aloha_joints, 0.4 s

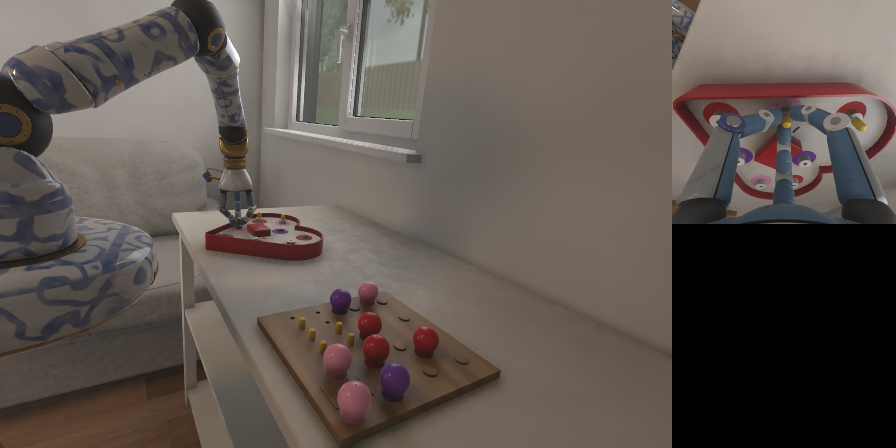R joints -29 54 34 86 -39 47 56, 408 426 57, 6 5 -100, 93 37 7, 11, tips 0 -11 145, 13 8 146, -13 7 145. Torso joints 534. Camera 287 -603 352, 36 89 -27, 93 -36 8
[-0.509, 0.938, 0.591, 1.510, -0.683, 0.826, 0.969, 0.08, 0.000, -0.011, 0.145, 0.013, 0.008, 0.146, -0.013, 0.007, 0.145, 0.534]

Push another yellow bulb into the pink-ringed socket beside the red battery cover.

[-0.499, 0.902, 0.609, 1.504, -0.657, 0.866, 0.950, 0.12, 0.000, -0.016, 0.146, 0.014, 0.009, 0.146, -0.014, 0.008, 0.146, 0.534]
